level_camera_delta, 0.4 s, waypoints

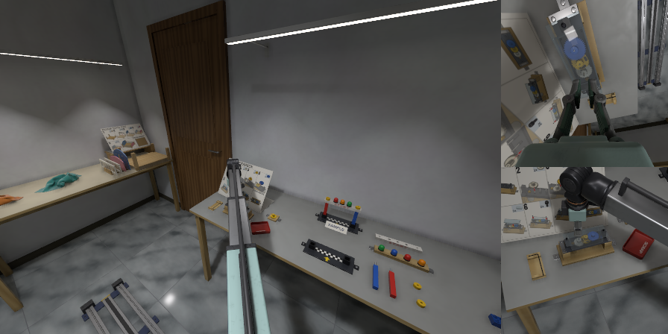R -106 639 979, 0 100 0, -76 0 -65, 13. Camera 771, 0 40 92, 100 0 0

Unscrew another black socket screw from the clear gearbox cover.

R521500487500613500500
